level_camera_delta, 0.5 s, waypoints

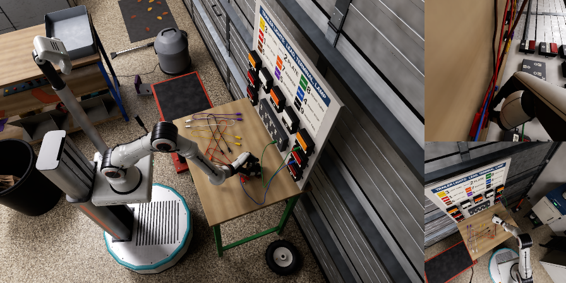R 176 1548 776, 86 50 -14, 17 0 99, 0, tips 19 53 176, 23 81 178, 9 62 91, -14 58 81, -31 59 73. Base. Camera 1564, -5 85 53, 100 5 0

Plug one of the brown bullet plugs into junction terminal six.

R500502500500500500500t500499500i500502500m500500502r500500501l500499502 B500500500
